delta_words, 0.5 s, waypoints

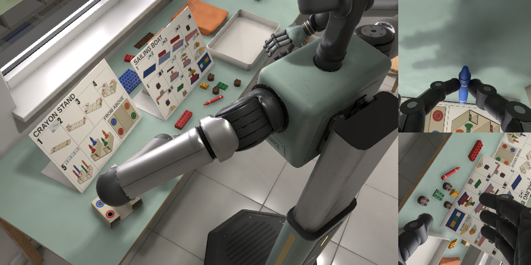R 327 1073 1228, -75 64 -14, -59 -76 -28, 56, tips 0 -48 145, 23 26 146, 0 26 147, -23 27 147. L -120 1283 832, -39 88 28, -50 6 -87, 7, tips 0 13 145, 23 -87 141, 0 -12 147, -23 -86 141. Base. Camera 1336, 3 79 61, 100 -3 0

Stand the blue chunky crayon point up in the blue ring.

R right 0 close 1i500500499m500500500r500500500 L left 19 up 90 near 18 tipaway 5 ccw 13 tipright 18 close 7t500494498i500501500m500509497r500501500 B500500500
